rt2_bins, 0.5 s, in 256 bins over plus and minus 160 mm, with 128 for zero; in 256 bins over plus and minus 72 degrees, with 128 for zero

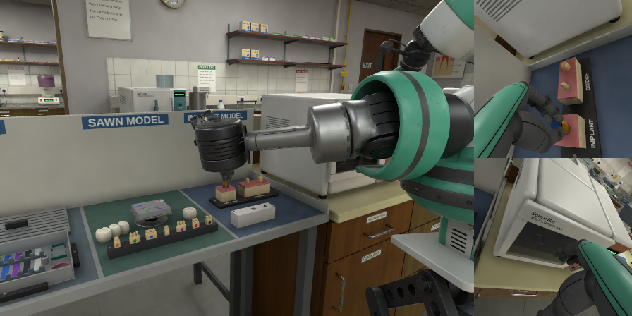R 392 -30 333, 0 0 -100, 100 0 0, 96, tips 15 -12 123, 21 106 124, 4 106 125, -13 107 122, -28 104 102. L 524 442 97, -1 -1 -100, -77 64 0, 7, tips 16 -34 124, 24 -53 125, 6 -60 125, -10 -43 56, -22 -42 51. Base. Camera -468 551 411, 96 -14 -24, -14 -99 2

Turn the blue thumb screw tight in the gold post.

0 128 128 128 128 128 128 0 128 128 128 128 128 128 128 128 128 128 128 128 128 128 128 128 128 127 128 129 206 193 127 135 128 128 116 128 128 124 128 128 129 131 127 128 130 128 128 128
